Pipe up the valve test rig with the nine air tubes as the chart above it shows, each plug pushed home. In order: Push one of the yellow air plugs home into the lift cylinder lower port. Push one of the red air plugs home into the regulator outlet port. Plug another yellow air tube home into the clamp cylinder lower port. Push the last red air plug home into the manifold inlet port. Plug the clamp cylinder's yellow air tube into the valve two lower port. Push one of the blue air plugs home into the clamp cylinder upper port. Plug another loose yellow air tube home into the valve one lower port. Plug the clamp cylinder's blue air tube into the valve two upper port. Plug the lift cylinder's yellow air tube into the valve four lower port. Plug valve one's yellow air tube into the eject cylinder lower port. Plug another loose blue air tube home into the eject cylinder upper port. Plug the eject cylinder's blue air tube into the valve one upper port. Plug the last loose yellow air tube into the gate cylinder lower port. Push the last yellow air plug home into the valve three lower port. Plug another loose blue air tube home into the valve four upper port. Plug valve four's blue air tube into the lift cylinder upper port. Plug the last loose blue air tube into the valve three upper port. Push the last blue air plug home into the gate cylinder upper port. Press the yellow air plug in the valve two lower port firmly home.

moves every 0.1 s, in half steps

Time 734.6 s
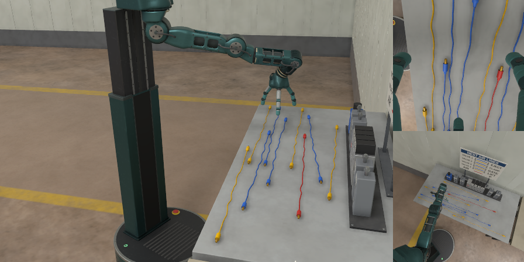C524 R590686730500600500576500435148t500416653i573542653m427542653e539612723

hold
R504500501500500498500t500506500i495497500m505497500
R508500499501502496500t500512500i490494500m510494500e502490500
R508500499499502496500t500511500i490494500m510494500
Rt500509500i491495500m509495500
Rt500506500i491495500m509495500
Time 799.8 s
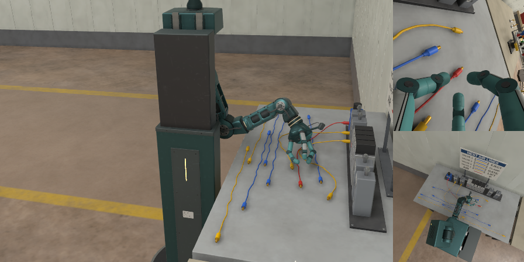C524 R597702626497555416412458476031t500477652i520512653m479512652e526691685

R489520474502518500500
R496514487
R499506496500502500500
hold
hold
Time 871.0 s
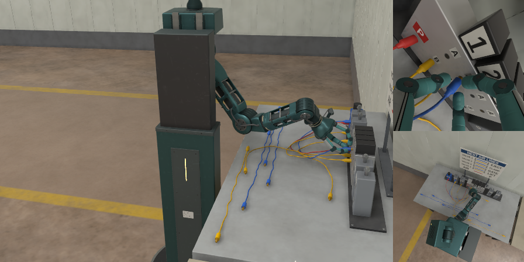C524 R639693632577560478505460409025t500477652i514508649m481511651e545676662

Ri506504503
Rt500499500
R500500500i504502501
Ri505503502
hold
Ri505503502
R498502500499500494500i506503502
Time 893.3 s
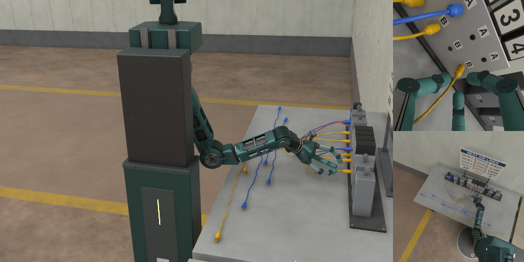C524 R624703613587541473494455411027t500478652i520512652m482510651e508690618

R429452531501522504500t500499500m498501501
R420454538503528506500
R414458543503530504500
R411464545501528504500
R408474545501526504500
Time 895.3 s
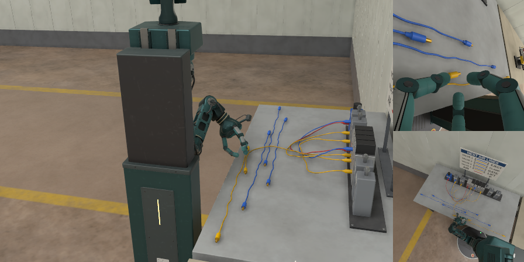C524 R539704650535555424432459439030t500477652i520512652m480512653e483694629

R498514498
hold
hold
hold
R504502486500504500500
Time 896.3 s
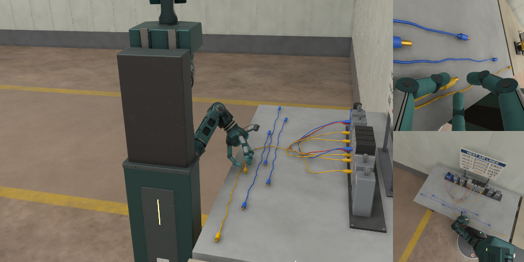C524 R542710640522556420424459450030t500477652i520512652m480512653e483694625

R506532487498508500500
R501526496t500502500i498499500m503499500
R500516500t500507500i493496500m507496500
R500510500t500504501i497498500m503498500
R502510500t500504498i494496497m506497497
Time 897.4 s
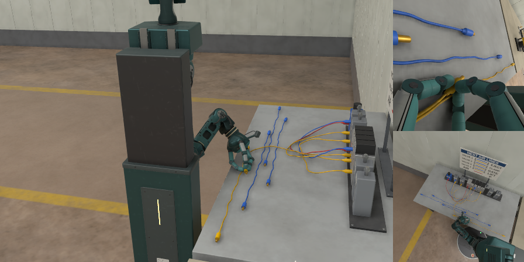C524 R542716638519555419422458453006t500484651i503502646m489507650e482694624

hold
R504498501500498500500
R504488501500494500500
R508472497500488500500
R513456494500482500500
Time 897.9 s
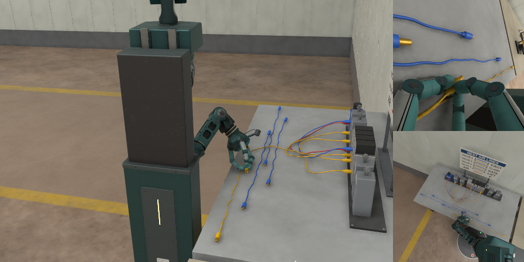C524 R543713638522556420424458450002t500486651i501501645m489506650e482695623

R524444485498474498500
R539438477498468498500t500511495i496498498m516491490
R559440465496466498500
R575444453496464498500
R582454442496464498500
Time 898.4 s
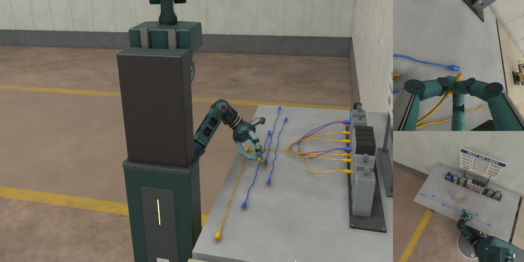C524 R554700632542554427438458434001t500487650i500500645m489507651e480695621

R585466436496466498500
R585478432496468498500
R586486428498468498500
R584496426500468498500
R586506426498468498500
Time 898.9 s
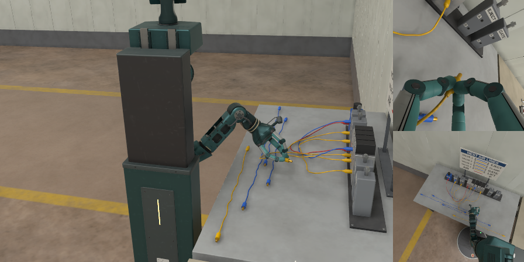C524 R579693614564552443461458418001t500487650i500500645m489507651e483695621

R584514426498468500500
R584520426500468500500
R584526426500466500500
R584530430500464500500
R576534439500464498500
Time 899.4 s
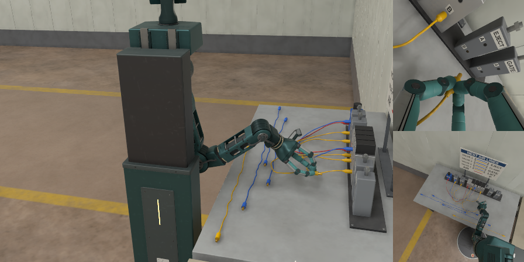C524 R601699595578552464487457410001t500487650i500500645m489507651e498692615

R569534448500464498500
R557530461498468500500
R548524474498474500500
R534518484500484500500
R523512491500492500500
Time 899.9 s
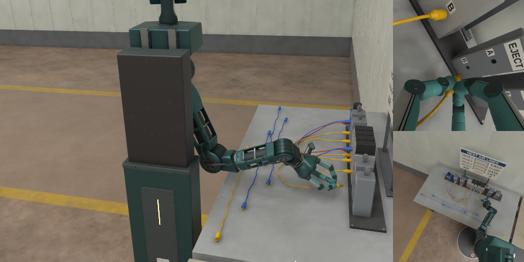C524 R616706586585551485509457410001t500487650i500500645m489507651e511687606

R510506497500496500500
hold
hold
hold
R506498499500506502500
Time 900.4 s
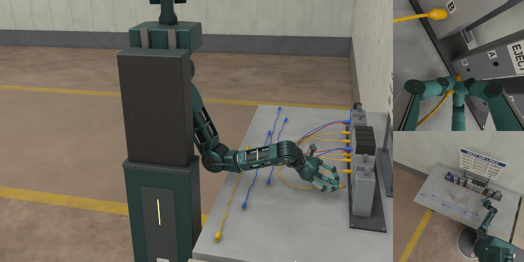C524 R617707586585551486511457410001t500487650i500500645m489507651e512687605

R510496497499512504500
R512496498501516504500
R512496500501516504500
R512496500501516506500
R512496498499514506500
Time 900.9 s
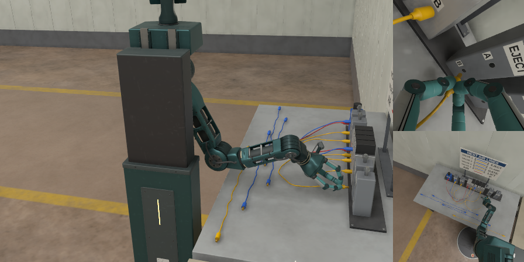C524 R620706585580555475500458409001t500487650i500500645m489507651e515686606

R512498498500510502500
R513500496500504500500
R510500497
R510498497
R508500497
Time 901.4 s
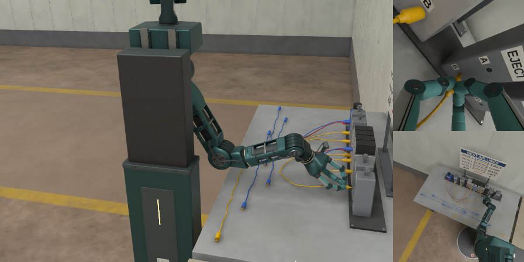C524 R623706584579555472498458409001t500487650i500500645m489507651e518684606

R508500497
R508498497
R510498497
R510500497
R510502497
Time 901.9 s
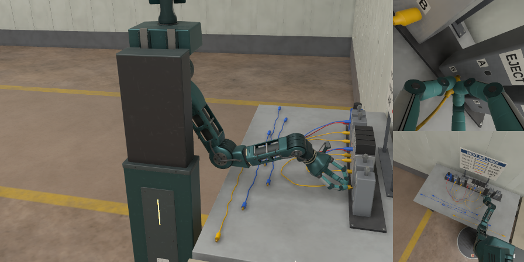C524 R625706584579555472498458409001t500487650i500500645m489507651e519683605

hold
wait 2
R502500498t500509496i497498498m514493492
Rt500503498i499499499m505497497
R500500500t500499500i501500500m499500500
Rt500499500i501501500m499501500
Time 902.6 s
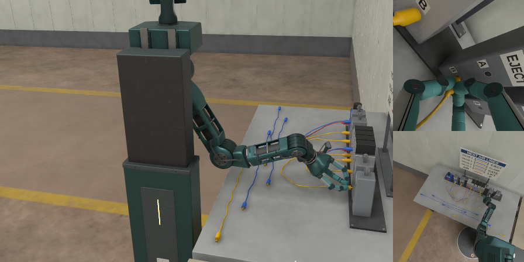C524 R625706584579555473498458409002t500486651i500500645m488507651e519683605

Rt500498500i502501500m498501500
Rt500498500i503502501m498501500
Rt500494500i507504502m495503500
Rt500492501i514508505m493504501
Ri514508505
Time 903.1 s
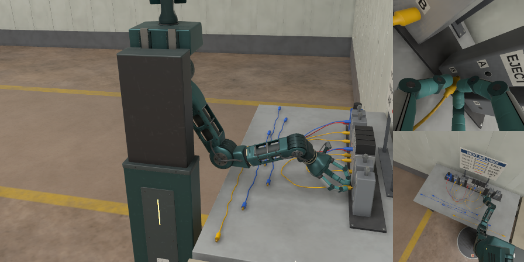C524 R625706584579555472498458409016t500480651i507504647m483510651e519683605

Rt500496501i512507505
Ri508504503
Rt500499501
Ri503502501
Ri503502501
Ri504502501
hold
Ri504502502
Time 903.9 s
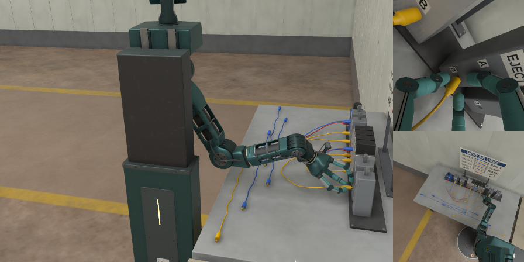C524 R625706584579555472498458409030t500476653i519511651m480512652e519683606

R496502499499498496500i504503502
R492506503497498492500i505503502
R490510503496496487500
R489510505496496485500t500503500i498499500m502499500
R488512502496496487500t500505500i494497499m503498500
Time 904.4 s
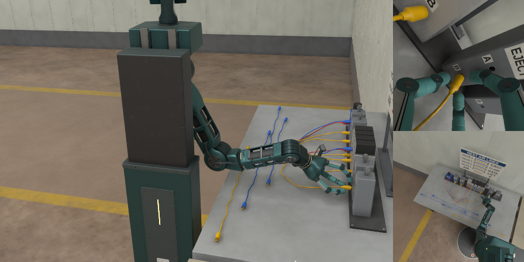C524 R623707585584547473496456410031t500477653i522513653m480511652e514686607

R488510502497496490500t500505500
R490512503497498490500t500505500i494497499m504498500
R492512503497498492500t500505500i495497500m504498500
R494508501t500505500
Rt500505500i496498500m504498500
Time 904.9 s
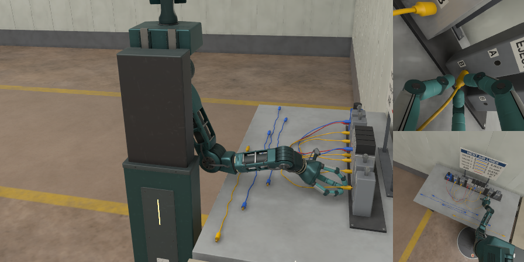C524 R621709585588541474495454411017t500485653i515509653m485508652e509688608

Rt500505500i499500500m504498500
Rt500505500
Rt500501499m504498500
Rt500500499m504498500
Rm504498500
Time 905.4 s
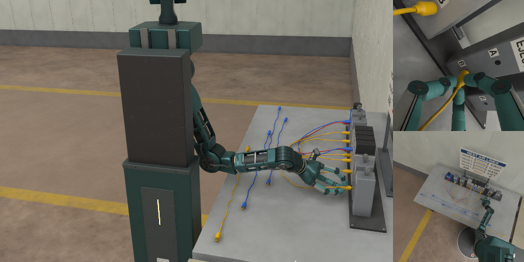C524 R621709585588541474495454411012t500488652i516509653m490506653e509689608

Rt500505498i493496497m504498497
Rt500513494i483490491m513492491
Rt500516492i479488488m517490488
hold
Ri481489488m517490488
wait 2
R506500499
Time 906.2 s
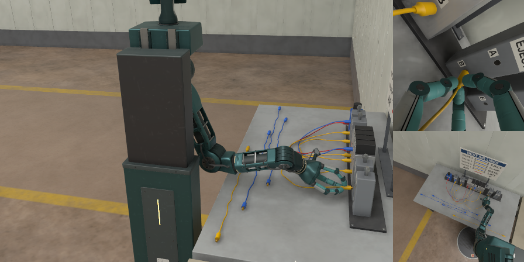C524 R621709585588541474495454411007t500490652i513508652m491505651e509689608

R510498497
R519498496t500515492i480488487m518489488
R525498493t500517490i477487485m521488485
R530500490t500519489i475486483m523487483
R530500488t500520488i474485482m524486482
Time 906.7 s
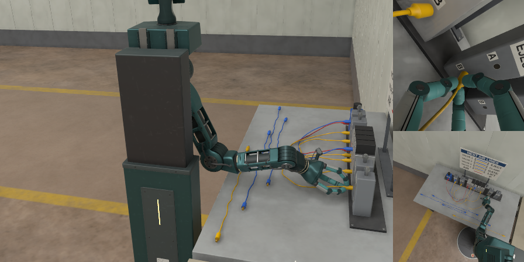C524 R623709585587541474495454411007t500490651i513508652m491505651e511687607

hold
R519500492
R508500497
R498500500
R496500501
